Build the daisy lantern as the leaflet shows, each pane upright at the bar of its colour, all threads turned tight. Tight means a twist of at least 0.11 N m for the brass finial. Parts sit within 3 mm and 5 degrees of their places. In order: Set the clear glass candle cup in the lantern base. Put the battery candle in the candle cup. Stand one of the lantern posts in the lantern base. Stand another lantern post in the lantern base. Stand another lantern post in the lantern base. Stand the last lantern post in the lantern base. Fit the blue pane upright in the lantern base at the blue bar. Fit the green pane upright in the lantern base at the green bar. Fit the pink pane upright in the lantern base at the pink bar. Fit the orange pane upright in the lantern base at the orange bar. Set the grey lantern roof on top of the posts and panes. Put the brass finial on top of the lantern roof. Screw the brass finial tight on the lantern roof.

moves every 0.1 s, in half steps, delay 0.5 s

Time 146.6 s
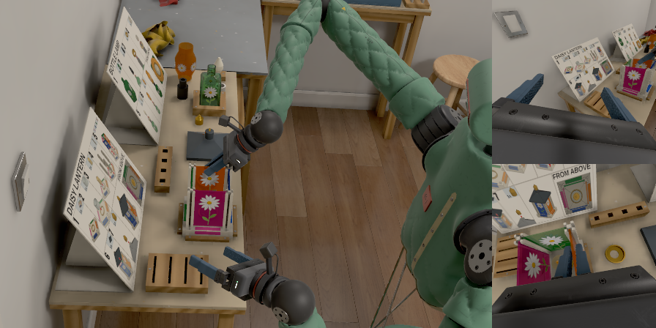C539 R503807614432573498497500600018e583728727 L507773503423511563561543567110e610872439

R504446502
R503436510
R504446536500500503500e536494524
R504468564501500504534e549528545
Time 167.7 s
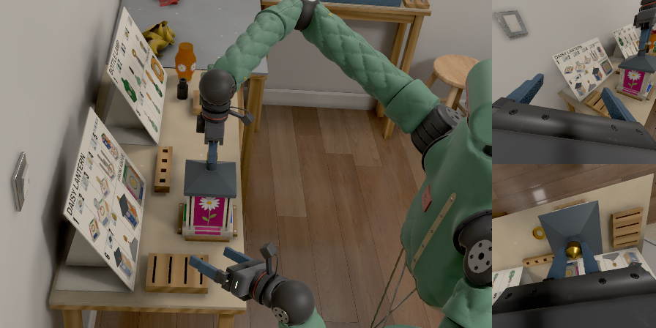C539 R506785601500600500502500400027e567729712 L507773503423511563561543567110e610872439

R503502500500604500500e500480487
R502502499500608500500
R502504499500606500500e500480487
R501504502500606500500
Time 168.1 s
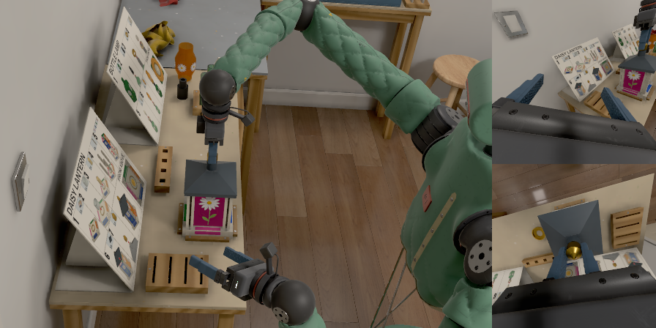C539 R506785601500600500498500400027e567729712 L507773503423511563561543567110e610872439

R501504502500608500500e501478489
R503504500500606500500
R503504500500606500500e501474486
R503504500500606500500
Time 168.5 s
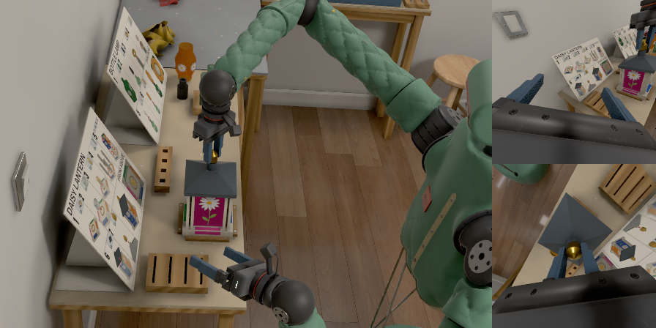C539 R506785601500600500429500430027e569724711 L507773503423511563560543567110e610872439

R503504500500606500500e501474483
R501504502500606500500
R501504502500608500500e503470479
R503504500500608500500
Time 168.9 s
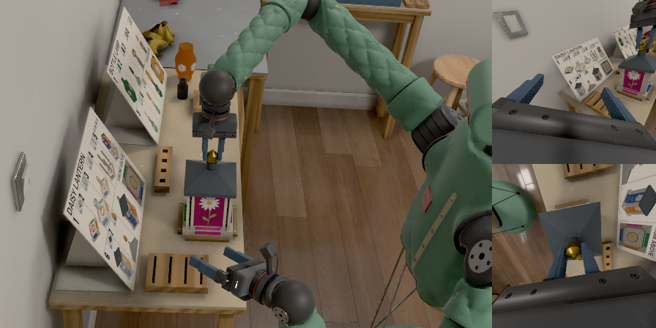C539 R507785601500600500400500503027e571718710 L507773503423511563561543567110e610872439

R503504500500608500500e503468476
R501504502500608500500
R501504502500606500500
R501504502500608500500e503464469
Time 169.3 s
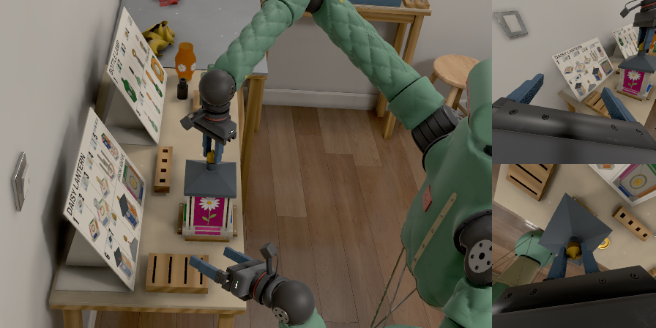C539 R507785601500600500432500573027e573711707 L507773503423511563560543567110e610872439

R503504500500608500500
R503504500500606500500
R501504502500606500500e505462462
R501504502500608500500
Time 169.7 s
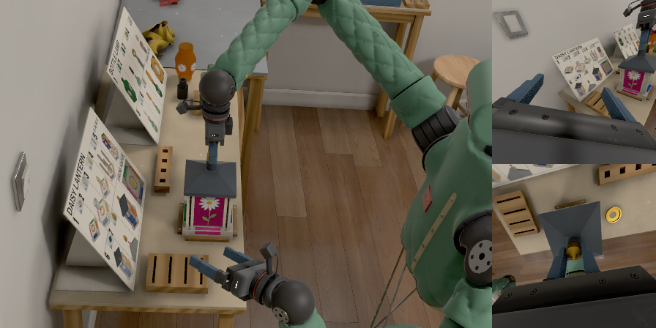C539 R507785601500600500514500599027e576702703 L507773503423511563561543567110e610872439

R501502502502608499500
R501502502502600499500e507458452
R501502502500562500500
hold
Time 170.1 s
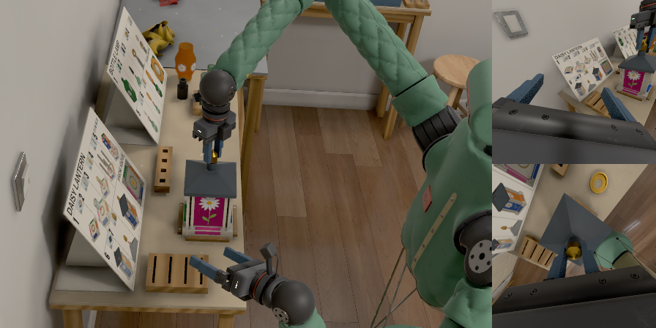C539 R506786601500600500581500559027e580692698 L507773503423511563560543567110e610872439

hold
R503502503500502500500
hold
R503502500
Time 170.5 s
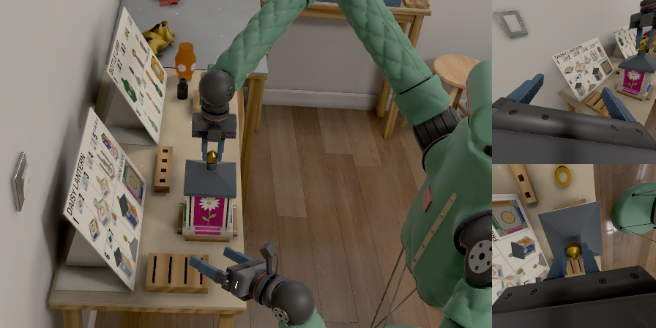C539 R506786601500600500600500497027e584683690 L507773503423511563561543567110e610872439

R501496502
hold
hold
hold
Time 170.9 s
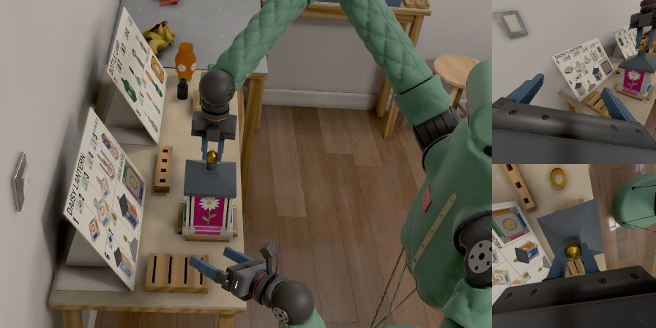C539 R506786601500600500600500495027e584683690 L507773503423511563561543567110e610872439

R503498500500500500513
hold
hold
hold
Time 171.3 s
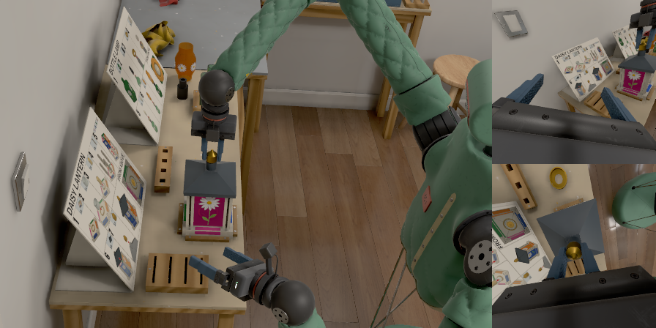C539 R506786601500600500600500495027e584683690 L507773503423511563561543567110e610872439

R504498502500496500500
R504500502500462500500
R501502502500420500500
R500502503500398500500
R501500502500392500500e469554529
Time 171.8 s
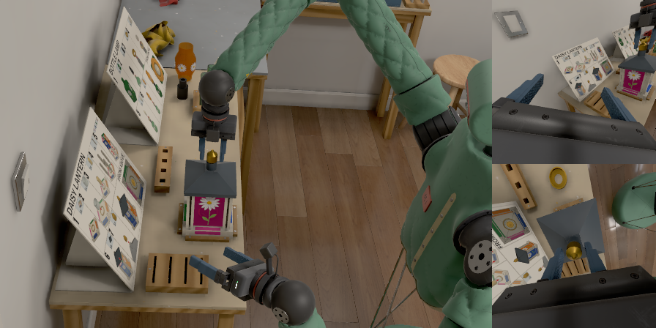C539 R506786601500600500600500495040e584683690 L507773503423511563561543567110e610872439

R503498500500394500500
R503496500500392500500e474550522
R503498500500392500500
R503498500500392500500e476548518
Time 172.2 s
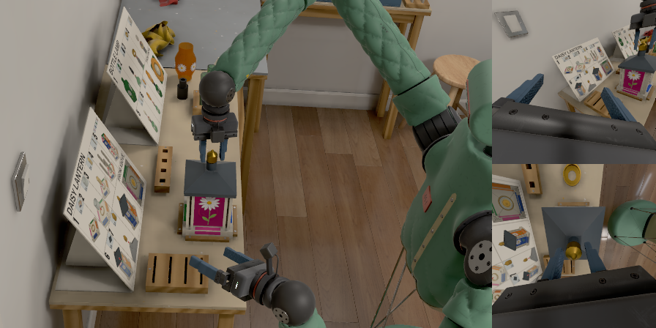C539 R506786601500600500590500544040e580690696 L507773503423511563561543567110e610872439

R501498502499390498500
R501498502499392498500e478544514
R503498500498392501500
R504498499498390501500e481538508
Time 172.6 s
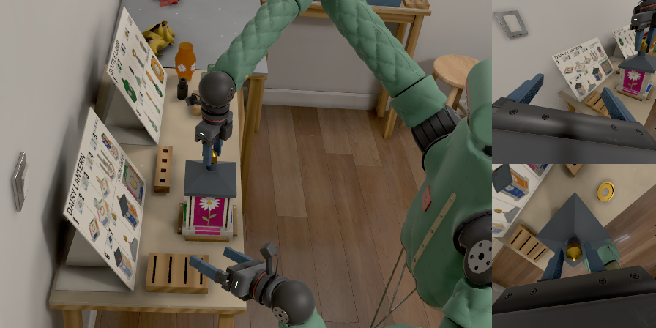C539 R506786601500600501530499595040e577700702 L507773503423511563561543567110e610872439

R503498500500390500500
R501498502500390500500e478538502
R501498502500390500500
R503498500500392500500e481536503
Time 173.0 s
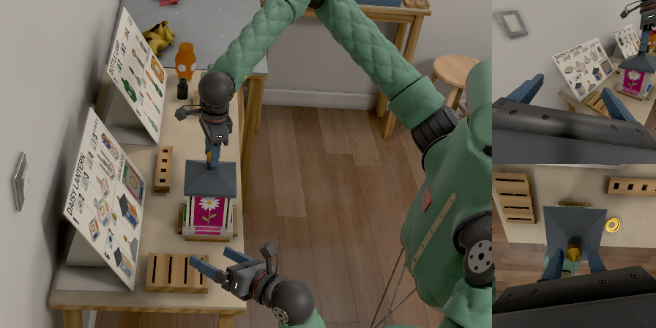C539 R506786601500600500451500587040e574709706 L507773503423511563561543567110e610872439

R502498499500392500500
R503496500500394500500e483532501
R503498500500390500500
R503496500500390500500e483534501
